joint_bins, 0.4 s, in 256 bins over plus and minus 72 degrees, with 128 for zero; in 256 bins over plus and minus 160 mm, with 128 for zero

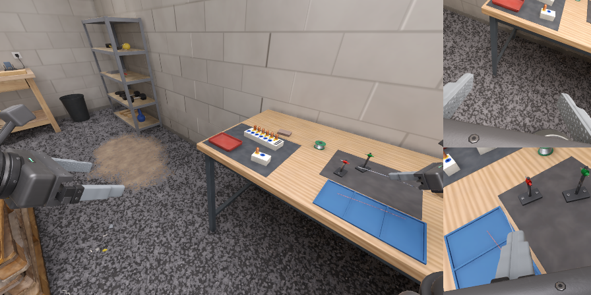R joints 71 122 -82 103 -30 20 -98, 330 -716 954, 76 4 -65, 6 -100 2, 0. L joints 109 43 -71 134 -65 -2 -45, 472 95 1101, 45 -62 -64, -82 -57 -2, 110. Torso joints 629. Base. Camera 133 -33 1346, 78 -31 -54, -37 -93 0

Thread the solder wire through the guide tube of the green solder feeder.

120 117 136 96 121 132 125 1 128 128 128 128 128 128 128 255 128 128 128 128
